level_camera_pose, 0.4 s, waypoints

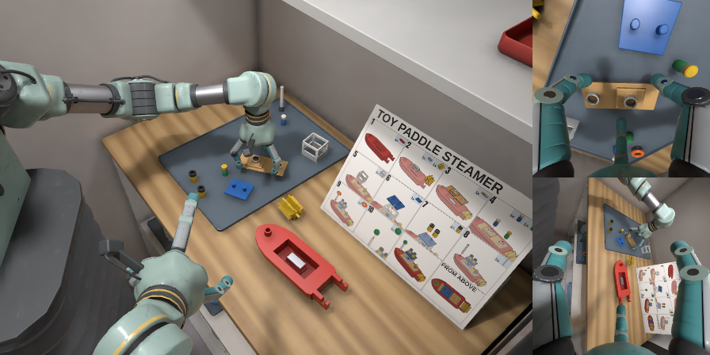R -129 554 357, -2 53 85, 95 -26 18, 142, tips 0 -82 147, 71 41 147, -71 41 147. L -28 837 827, 1 100 1, -97 1 -25, 93, tips 0 55 147, 47 -27 146, -48 -27 146. Base. Camera 881, -1 74 67, 100 1 0
R468638339498553585595474518142t500500500i500500500m500500500 L493709457501600501403501475093t500500500i500500500m500500500 B500500500

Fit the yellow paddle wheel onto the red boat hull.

L493692457501600500403501475094i501500500
